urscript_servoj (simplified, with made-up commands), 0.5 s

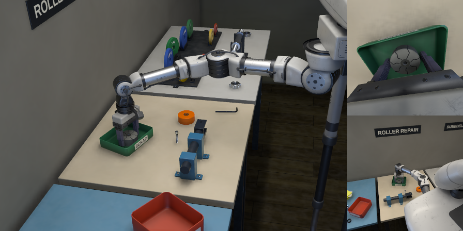R joints 31 88 -97 49 -87 83 -129, 918 -79 23, 0 0 -100, 55 84 1, 80. Torso joints 673. Base. Camera 674 1361 984, 4 -86 -52, -100 -2 -5
servoj([0.5448, 1.5359, -1.6931, 0.8569, -1.5144, 1.4492, -2.2512])
rq_move(71)
set_torso([0.673])
set_base([0.000, 0.000, 0.0000])

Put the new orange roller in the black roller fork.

servoj([0.6790, 1.6127, -1.6688, 1.0617, -1.4865, 1.4985, -2.0368])
rq_move(34)
